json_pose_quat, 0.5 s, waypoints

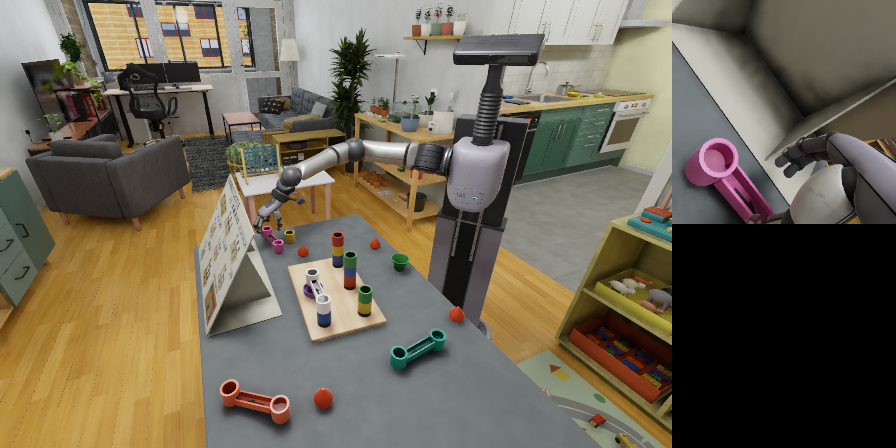R 472 -581 65, 0 0 -100, 87 -49 0, 48, tips 13 9 104, 20 70 105, 5 70 105, -8 34 55. Base. Camera 1173 123 636, -74 -46 -49, -52 85 0
{"arm": {"position": [0.472, -0.581, 0.065], "rotation": [0.000, 0.863, 0.505, 0.001], "gripper": 0.048, "thumb": [0.013, 0.009, 0.104], "index": [0.020, 0.070, 0.105], "middle": [0.005, 0.070, 0.105], "ring": [-0.008, 0.034, 0.055]}, "base": [0.000, 0.000, 0.000]}

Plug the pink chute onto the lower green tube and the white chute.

{"arm": {"position": [0.468, -0.580, 0.053], "rotation": [0.000, 0.857, 0.516, 0.002], "gripper": 0.035, "thumb": [0.013, 0.016, 0.104], "index": [0.020, 0.061, 0.105], "middle": [0.005, 0.062, 0.105], "ring": [-0.008, 0.034, 0.056]}}
